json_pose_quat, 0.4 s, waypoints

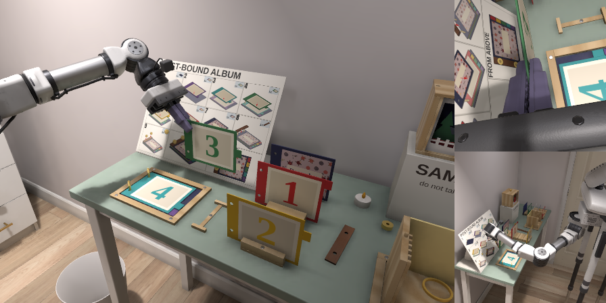R 758 -6 156, -12 -70 -70, -99 17 0, 2. Base. Camera 131 -333 468, 83 29 -48, 34 -94 1
{"arm": {"position": [0.758, -0.006, 0.156], "rotation": [0.297, 0.594, -0.705, 0.248], "gripper": 0.002}, "base": [0.000, 0.000, 0.000]}

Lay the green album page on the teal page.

{"arm": {"position": [0.686, 0.069, 0.136], "rotation": [0.298, 0.594, -0.706, 0.247], "gripper": 0.000}}
